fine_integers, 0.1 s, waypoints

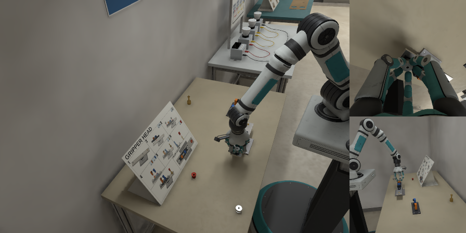R 387 272 95, 2 -19 -98, -18 -97 18, 25, tips 0 -20 146, 19 -7 146, 12 16 147, -11 17 147, -20 -5 147. Base. Camera 112 1067 1004, 49 -59 -64, -82 -57 -9
38734,27228,9489,29432,-2618,584,2491,0,-2030,14635,1890,-700,14591,1229,1644,14719,-1109,1729,14671,-1994,-490,14702,0,0,0

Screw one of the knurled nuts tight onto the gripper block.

38723,27163,9654,28708,6993,-335,3164,0,-2353,14523,2265,-854,14552,1525,2057,14695,-1318,2183,14672,-2321,-608,14572,-60,19,0
